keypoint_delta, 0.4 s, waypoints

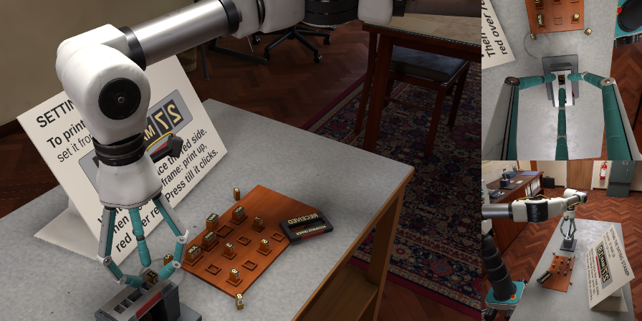R -131 533 529, 6 100 3, 33 1 -94, 28, tips 0 -21 200, 18 10 199, -17 11 199. Base. Camera 650, 0 55 84, 100 0 0

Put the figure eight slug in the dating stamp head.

R604523532510502498470500484t500500500i500500500m500500500 B500500500
